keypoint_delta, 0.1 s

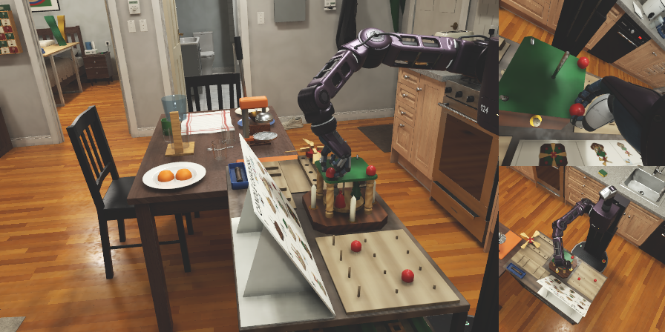R 193 451 961, -25 96 10, 90 27 -33, 21, tips 12 22 104, 20 55 105, 6 56 105, -8 34 50, -18 33 45. Base. Camera 617, -2 40 91, 100 5 0

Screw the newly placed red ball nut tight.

R489500486543505533500497521t501511497i499496499m499494498r500501498l500500499 B500500500
